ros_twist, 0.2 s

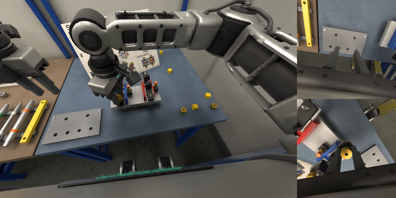R 335 78 134, 1 0 -100, -93 38 -1, 26. L 345 284 187, 0 0 -100, 2 -100 0, 36. Base. Head -6 54. Camera 113 -7 425, 58 -6 -81, -10 -100 0

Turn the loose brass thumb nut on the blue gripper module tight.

right_twist: {linear: {x: 0.000, y: 0.000, z: 0.000}, angular: {x: 0.01, y: 0.04, z: -2.15}}
right_gripper: {position: 0.000}
left_twist: {linear: {x: 0.000, y: 0.000, z: 0.000}, angular: {x: 0.00, y: 0.00, z: 0.00}}
left_gripper: {position: 0.036}
cmd_vel: {linear: {x: 0.000, y: 0.000}, angular: {z: 0.00}}
head: {pan: 0.00, tilt: 0.00}
